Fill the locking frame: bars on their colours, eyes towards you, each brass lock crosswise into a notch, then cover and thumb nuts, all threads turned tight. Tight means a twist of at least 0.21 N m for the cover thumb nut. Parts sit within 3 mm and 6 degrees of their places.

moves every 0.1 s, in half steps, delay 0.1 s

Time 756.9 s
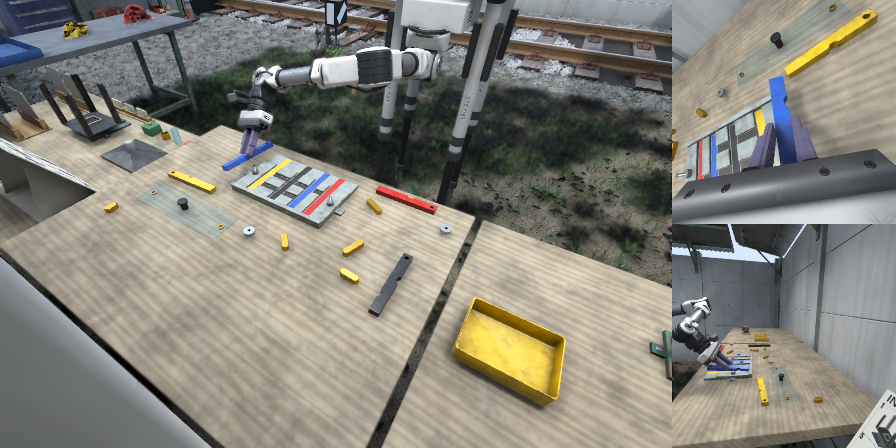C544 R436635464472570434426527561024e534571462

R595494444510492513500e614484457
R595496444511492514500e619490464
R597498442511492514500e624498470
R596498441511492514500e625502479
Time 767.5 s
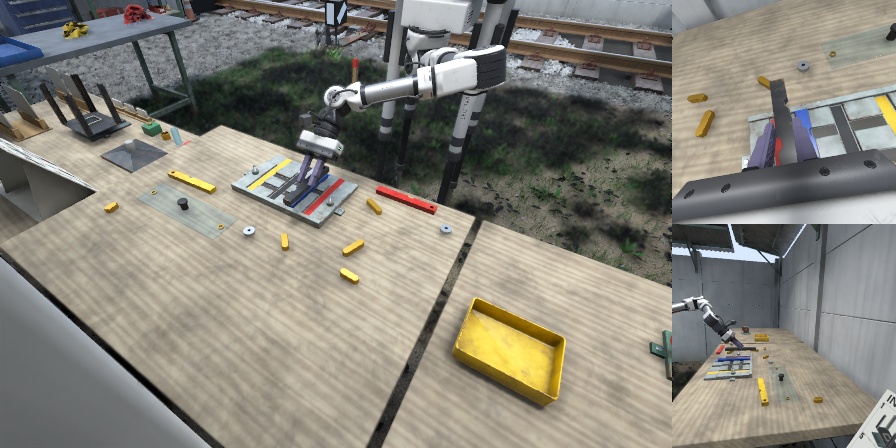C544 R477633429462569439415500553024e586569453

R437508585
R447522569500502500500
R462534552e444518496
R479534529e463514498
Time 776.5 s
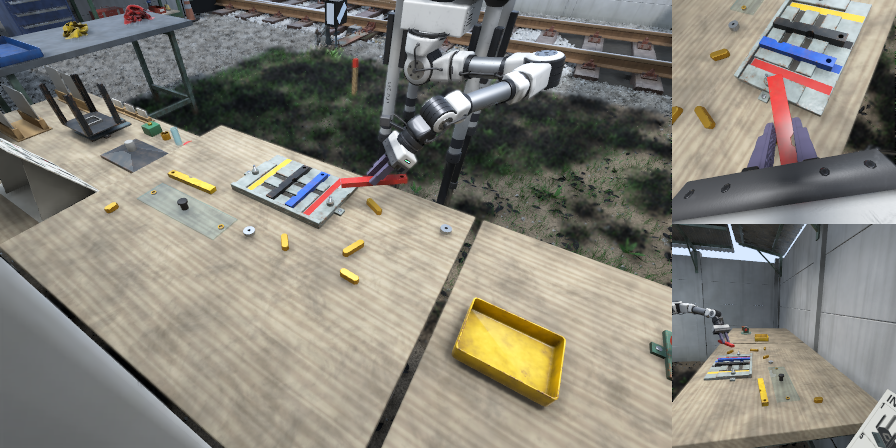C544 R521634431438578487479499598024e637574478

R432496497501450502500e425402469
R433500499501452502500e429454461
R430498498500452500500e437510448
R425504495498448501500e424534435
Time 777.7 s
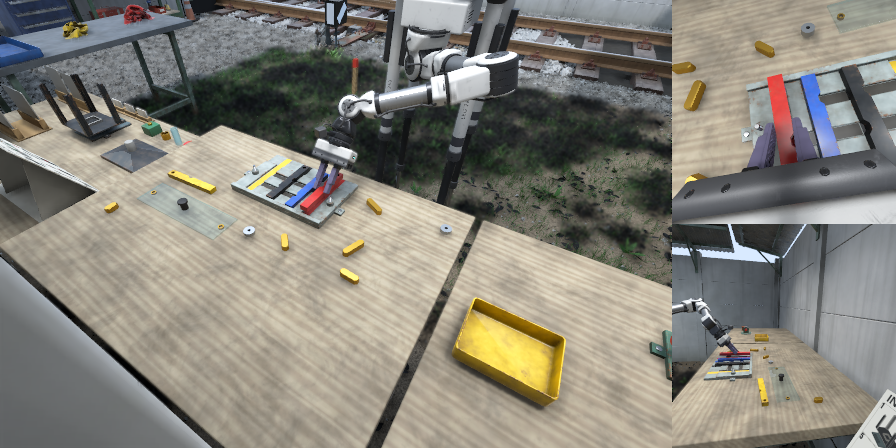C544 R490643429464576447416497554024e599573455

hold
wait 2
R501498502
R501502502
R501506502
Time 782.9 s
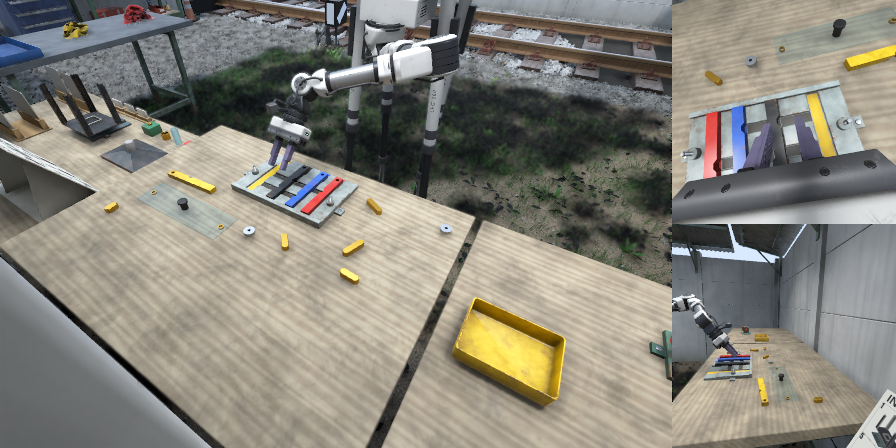C544 R454635448463576446416497554031e562568476

B503455500
B503454500
B503454500
B503453500
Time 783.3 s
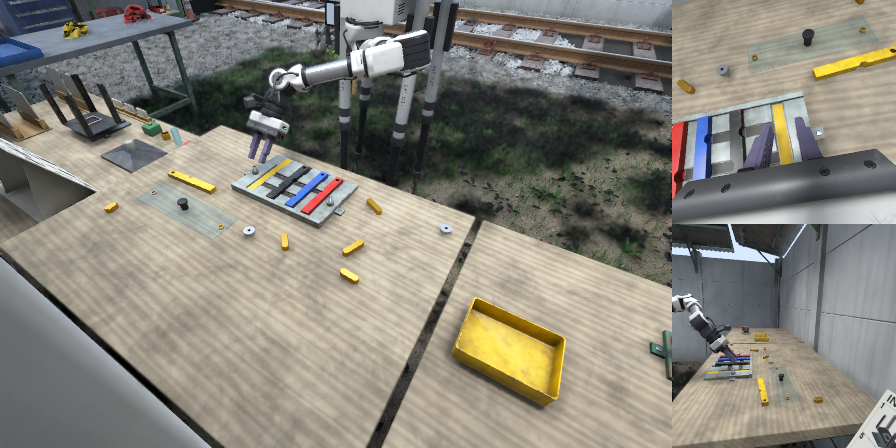C544 R437635457463576446416497554031e545568485

B504453500
B504452501
B504452501
B503453500
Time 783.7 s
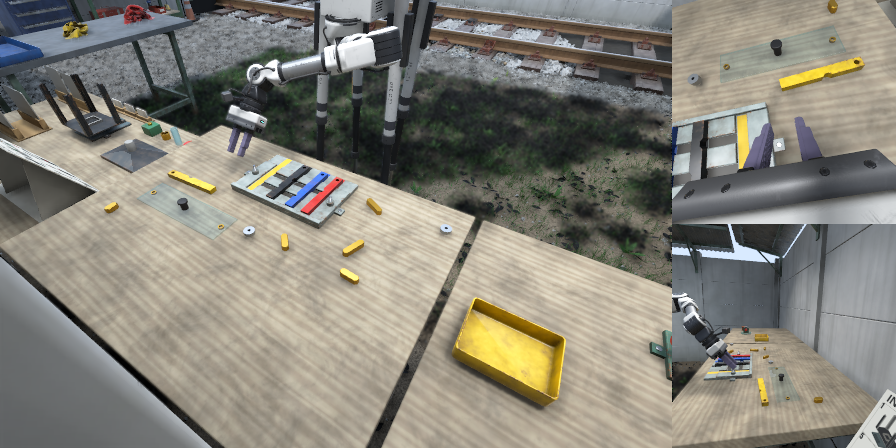C544 R420635465463576446416497554031e527568494

B503454500
B503454500
B503454500
B503455500
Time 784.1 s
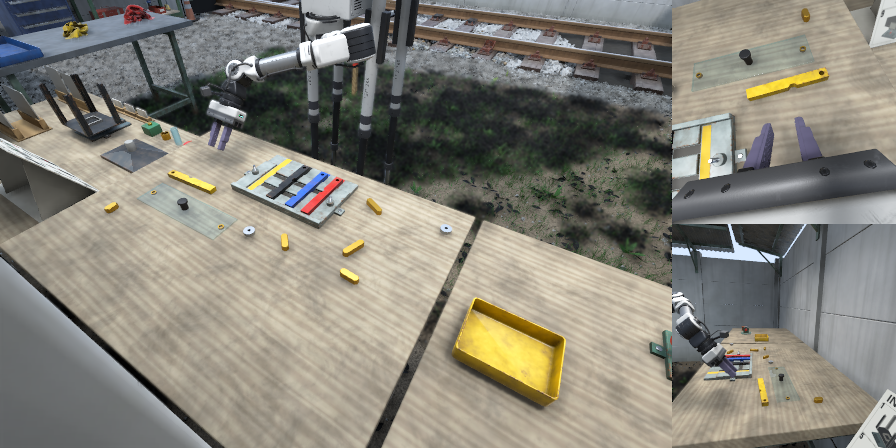C544 R403635474463576446416497554031e510568503

B503457500
B503459500
B503460500
B503462501
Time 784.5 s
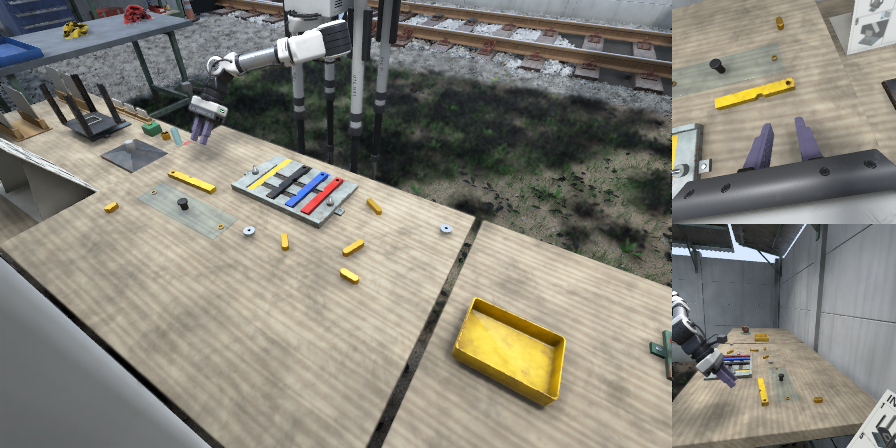C544 R387635482463576446416497554031e494568511

B503464501
B502466500
B502468500
B502470500
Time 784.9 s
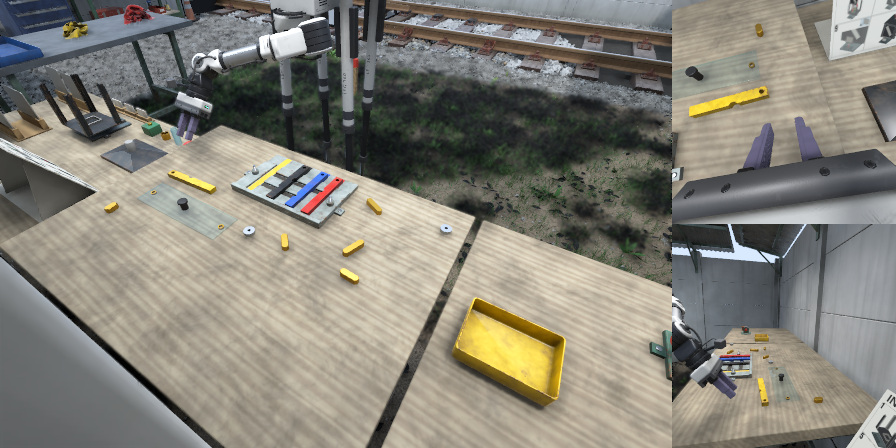C544 R373635489464576446416497553031e481568517

B502473500
B502476500
B502479500
B501481500
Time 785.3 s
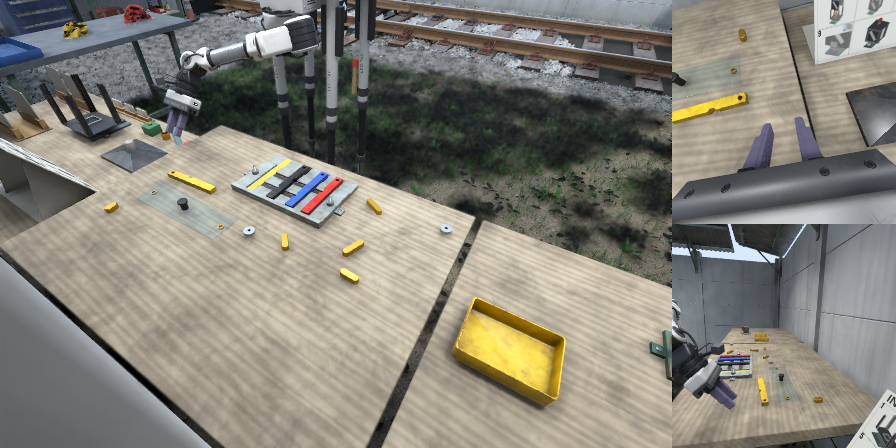C544 R364635494464576446415497553031e472568522

B501484500
B501487500
B501491500
B500494500
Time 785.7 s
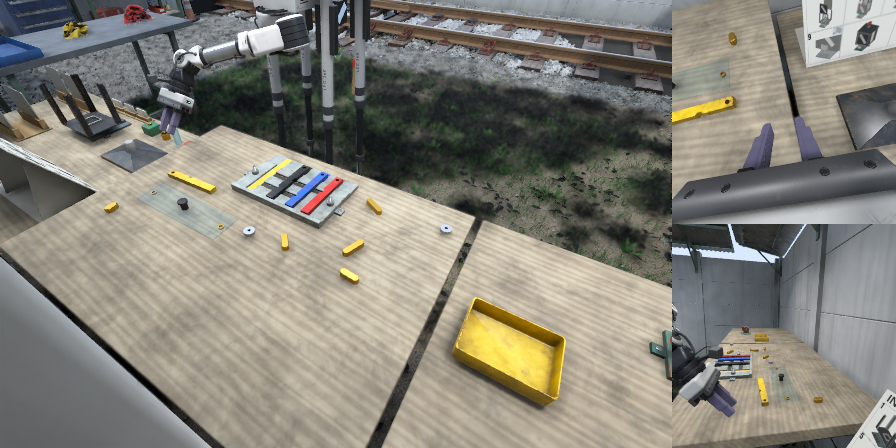C544 R358635497464576446415497553031e467568524

hold
hold
hold
hold
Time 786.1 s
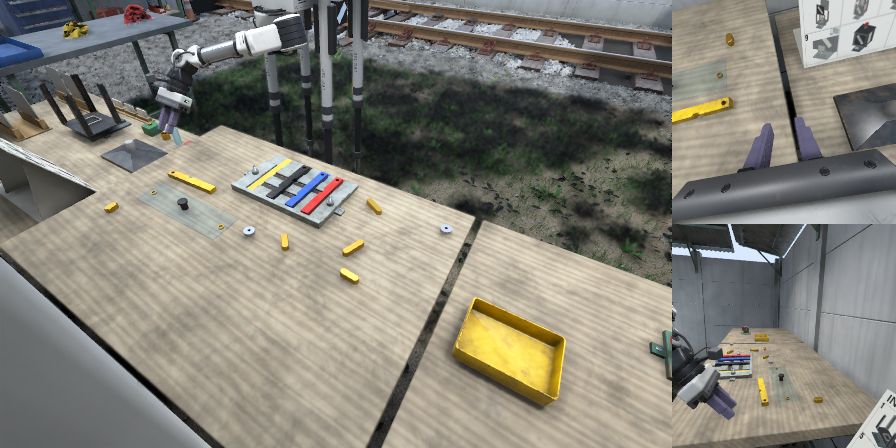C544 R357635497464576446415497553031e467568525

hold
R507500490500492500517
R516500478500482500500
R528500461500466500500
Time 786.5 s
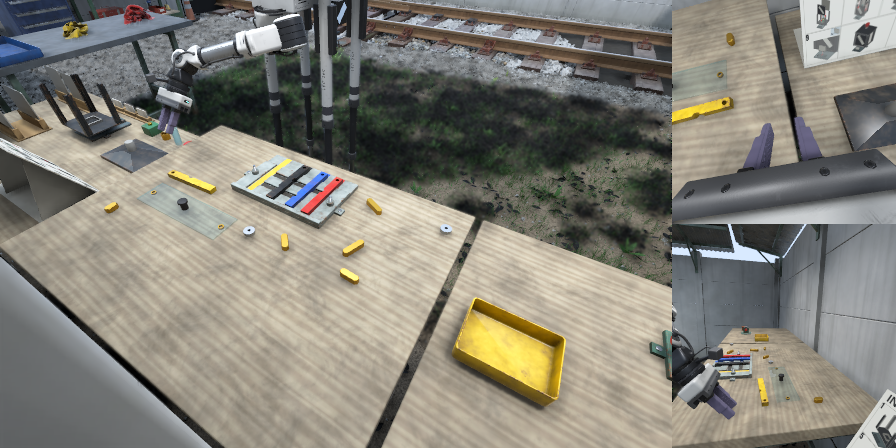C544 R358635496466576445414497550031e466568525

R535502448500452497500
R542502440500442497500
R544502439500436497500
R544500439499434498500
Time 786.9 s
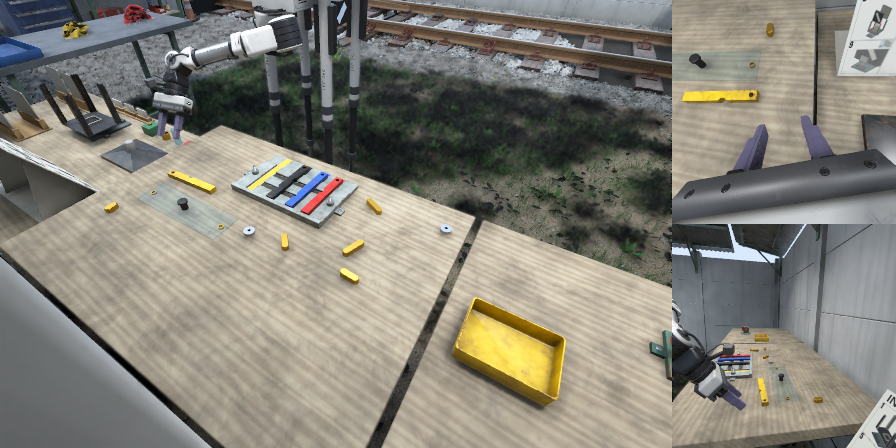C544 R366635485487577437402498517048e460569523

R540500441500434500500
R540500441500434500500e450504491
R542500443502434499500
R540500444500434497500
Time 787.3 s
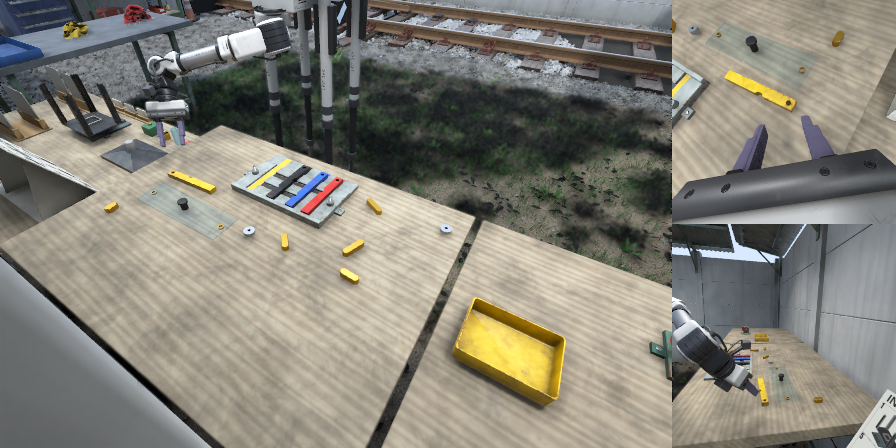C544 R374635472518577439405498470048e450570521

R540504441502436499500
R542506440500436500500
R542508440500438500500
R535516448500448500500
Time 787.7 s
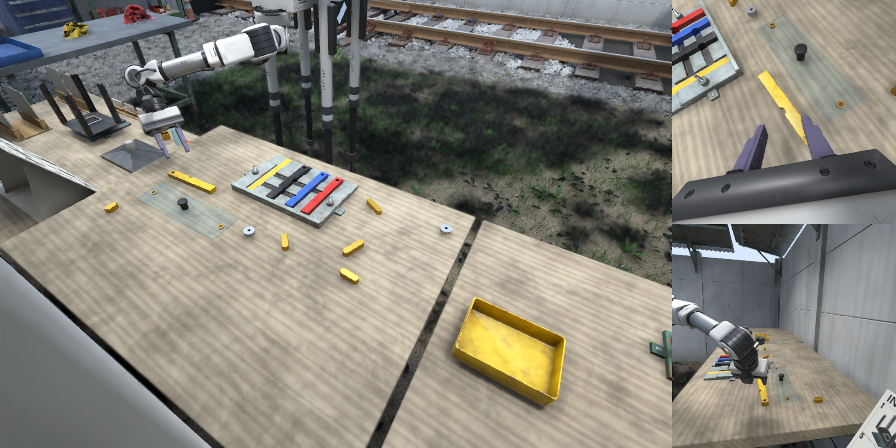C544 R383636460544578455429499430048e439576519

R528522458500458500500
R519524475500472500500
R507522490500484500500
R500512497
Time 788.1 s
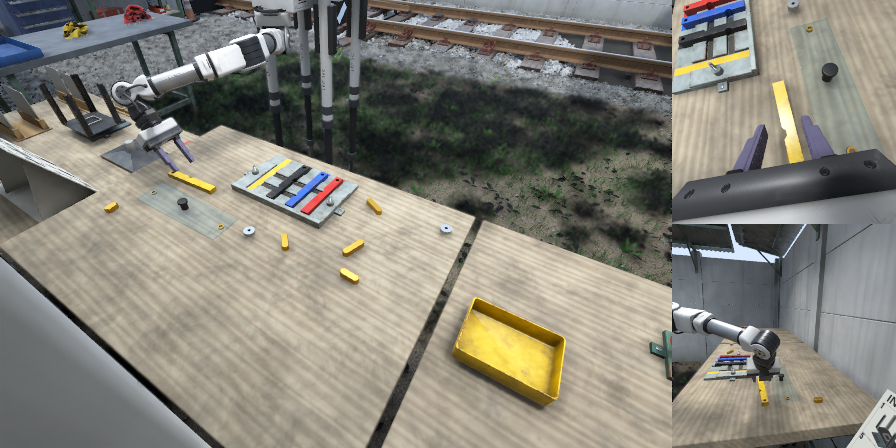C544 R388641453555578469451500413048e432582518

hold
R500500500
hold
hold
hold
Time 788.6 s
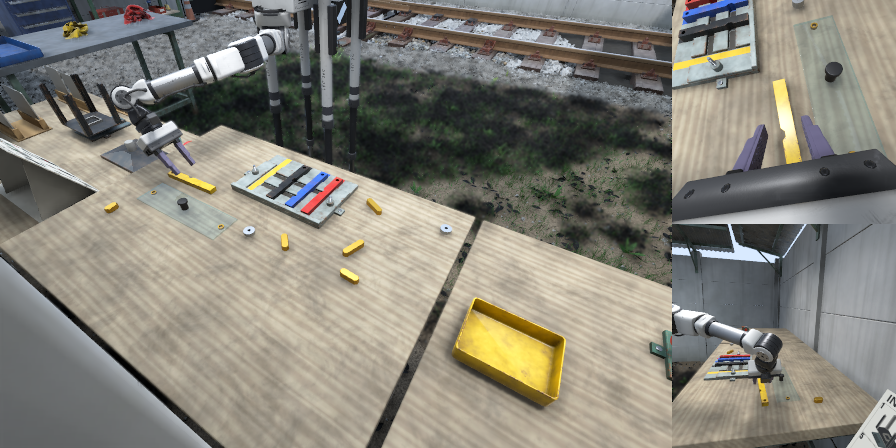C544 R388642453555578470452500412048e432582518

R502508499
R505516496
R510528493
R511534491
R511532491
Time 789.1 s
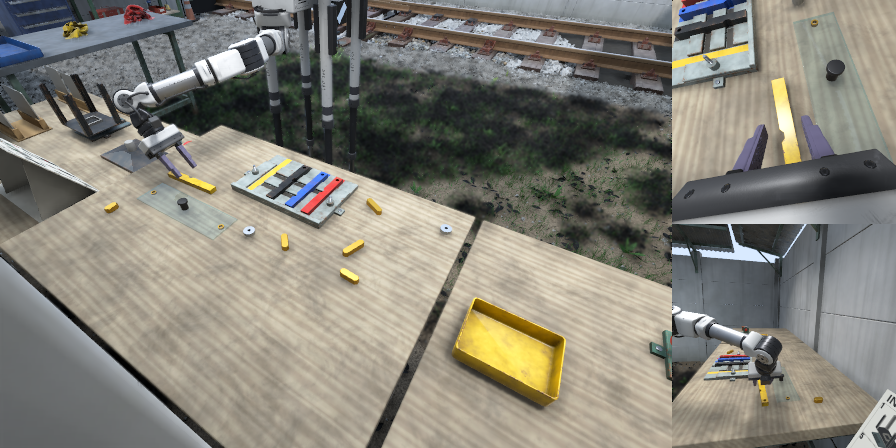C544 R390646452555578470452500412048e432585518

R510526493
R506518495
R506512498
hold
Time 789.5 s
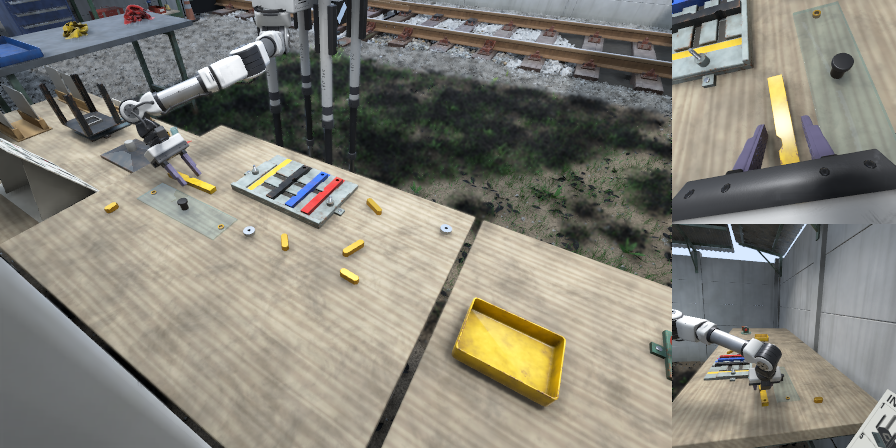C544 R391651450555578470452500412048e433587518

hold
hold
R500500500500500500460
R500500500500500500460
R500500500500500500460
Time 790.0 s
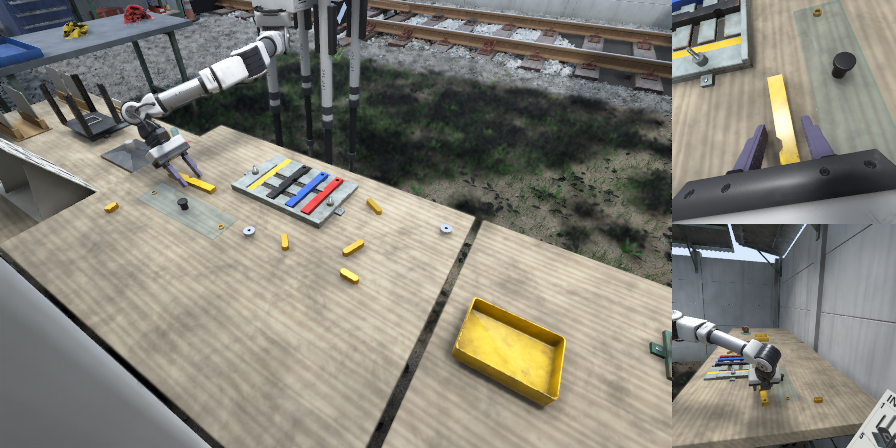C544 R392651450555578470452500412046e433587518

R500500500500500500462
hold
hold
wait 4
R500488500
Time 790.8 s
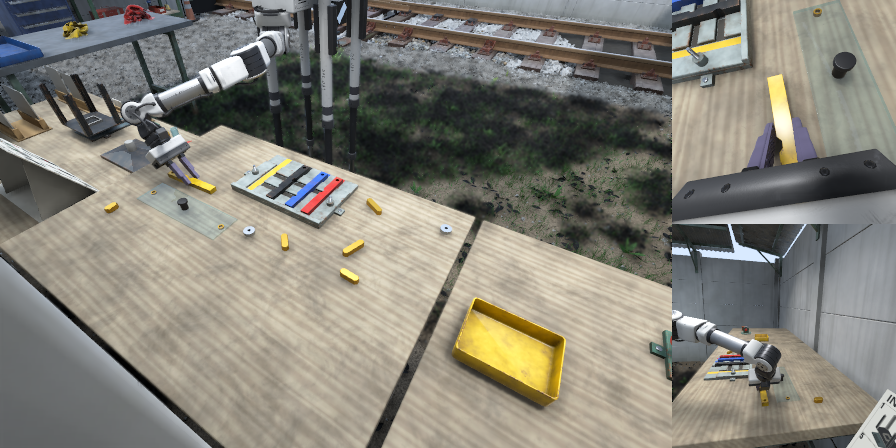C544 R392651450555578470452500412024e433587518

R500472500
R502450499500504500500
R506438501500512500500
R531434504500532500500
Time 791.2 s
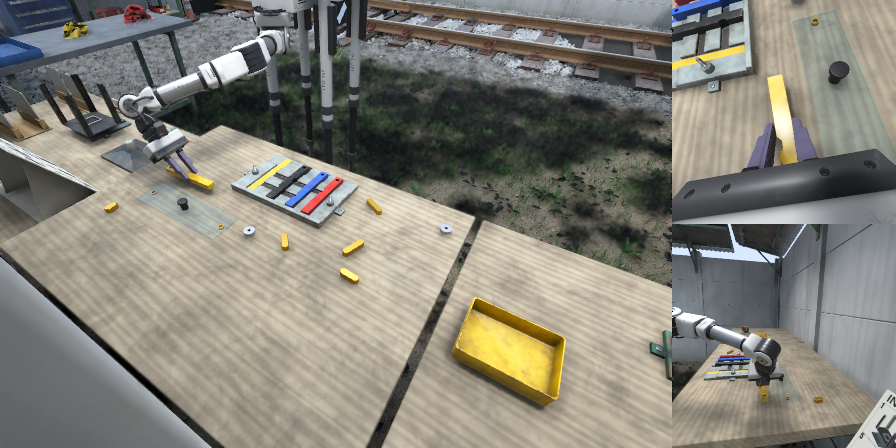C544 R392643450554578468448500414024e436582518

R558442506500552500500
R580458509500562500500
R584476511500564500500
R581488511500564500500
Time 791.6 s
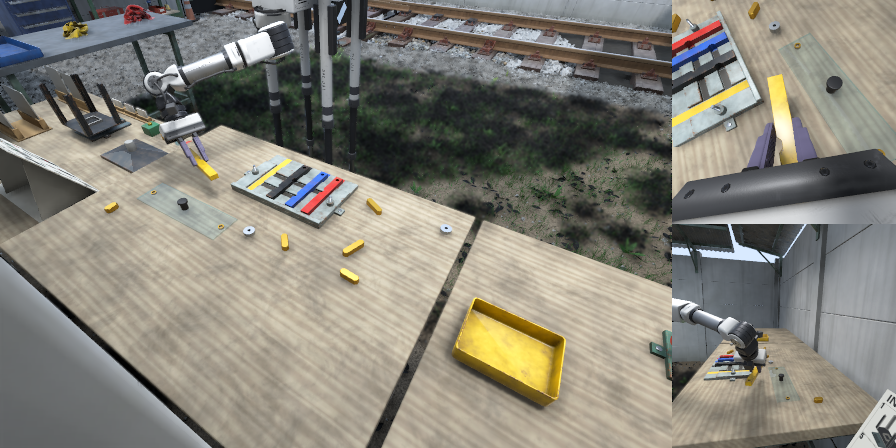C544 R406635452536578448418500443024e464570523

R580494512500564500500
R580496512500564500500
R579498510500564500500
R580498509500564500500
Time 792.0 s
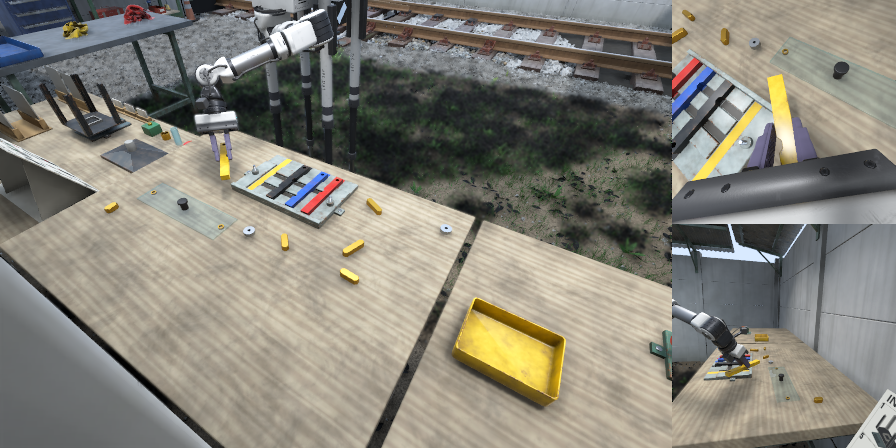C544 R423634454508578437401500486024e492568538

R580500509500564500500
R581506511502564499500
R580514509500562500500
R566524507498552501500
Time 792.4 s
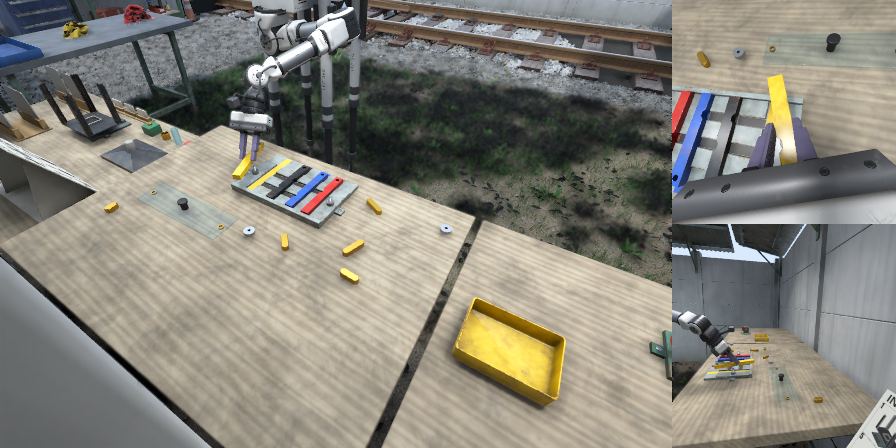C544 R439636456480578441405500532024e511571556

R548532503498542501500
R525532503500528500500
R511524501499516498500
R503512500
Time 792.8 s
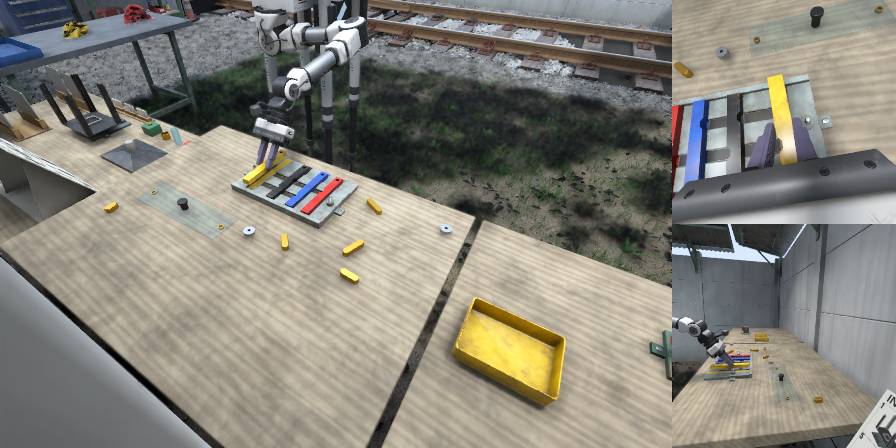C544 R446642456467577446414500552024e517579561

R501502502500502500500
hold
hold
hold
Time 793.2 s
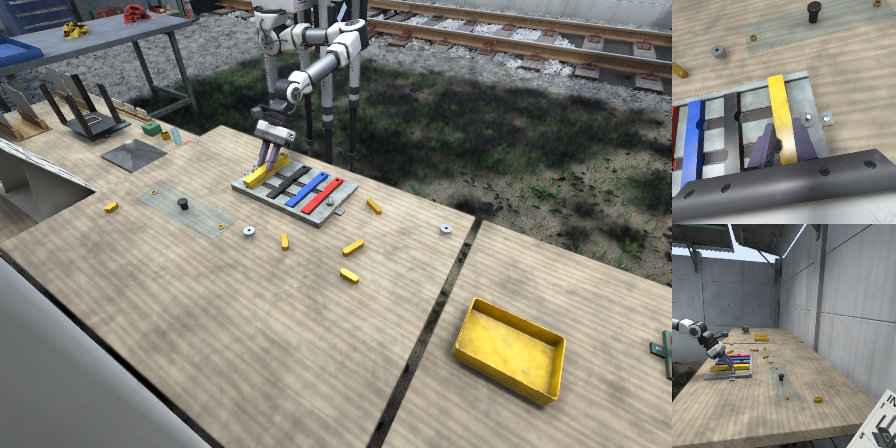C544 R446643456466577446415500553024e517580561

R500500500500502500500
R502504499499502498500
R503506500
R503508500
R503508500
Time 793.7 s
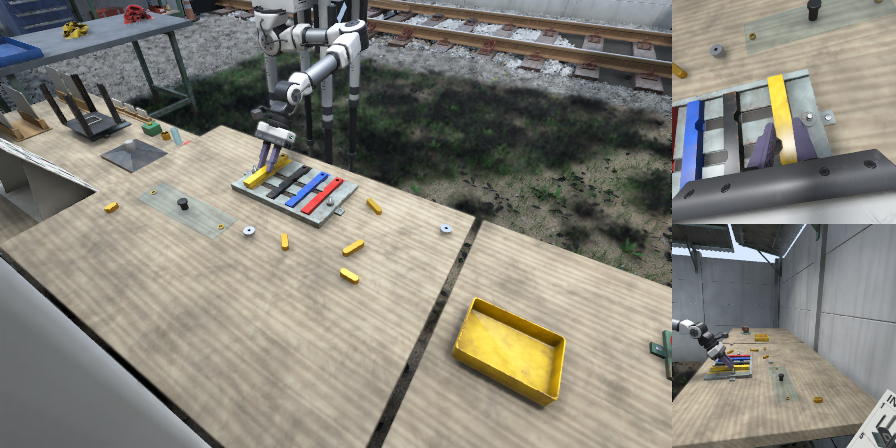C544 R447645456467577446415500553024e517581561

R500508500
R500508500
R500508500
R501506502
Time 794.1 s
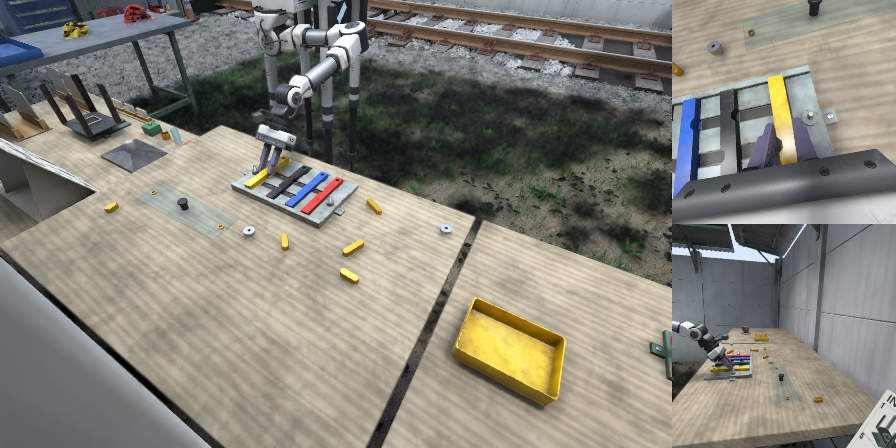C544 R447647456467577446415500553024e517582560

R501504502
hold
hold
R500502500500502500510
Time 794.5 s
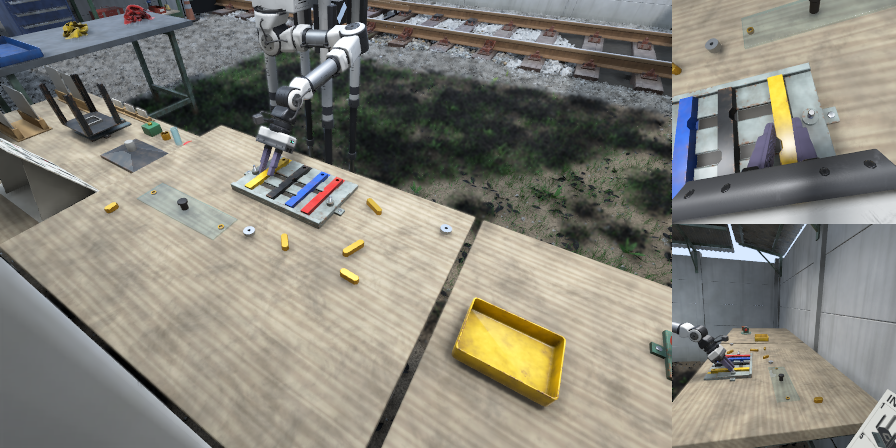C544 R447648456466577446415500553024e517582560

R500500500500502500507
R500500500500500500500
hold
hold
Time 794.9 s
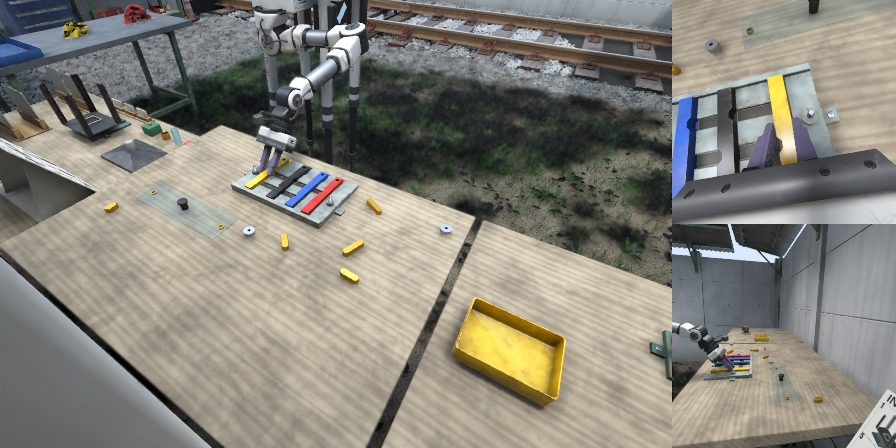C544 R447648456466577446416500554031e517582561

hold
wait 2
R500486500
R497470500
R485452497
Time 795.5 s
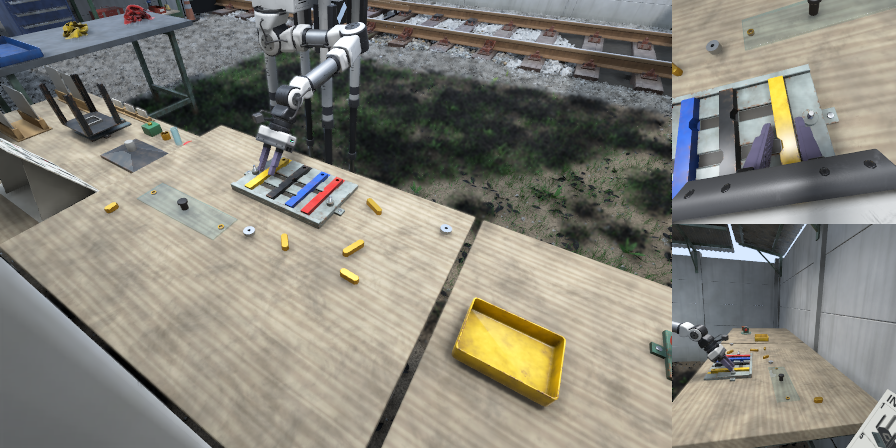C544 R447645456466577446416500554031e517581561

R467446490500500500511
R436456479498500501500
R407472471
R392486465498498501500
